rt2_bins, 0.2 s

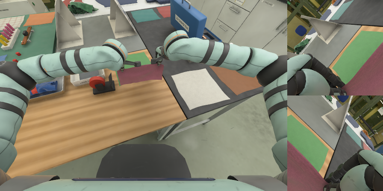R 557 -75 969, 10 2 -99, 97 21 10, 0, tips 13 32 105, 18 41 105, 4 40 105. L 518 105 968, 9 2 -100, -97 -20 -9, 0, tips 12 -31 105, 17 -43 106, 3 -41 106. Base. Head 0 52. Camera 134 0 1351, 51 0 -86, 0 -100 0

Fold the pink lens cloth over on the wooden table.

0 128 128 128 128 128 128 255 128 128 128 128 128 128 128 128 128 128 128 128 128 128 128 255 128 128 128 128 128 128 128 128 128 128 128 128 128 128
